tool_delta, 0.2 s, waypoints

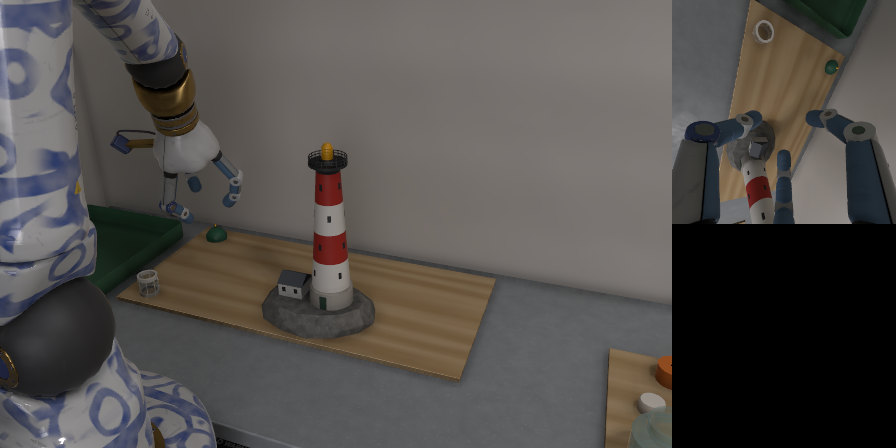R -209 381 874, 5 92 38, 54 -35 77, 57, tips 0 -37 146, 32 18 147, -32 18 146. Base. Camera 571, -1 44 90, 100 2 0

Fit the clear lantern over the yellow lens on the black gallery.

R529477530508500493500t500500500i500500500m500500500 B500500500
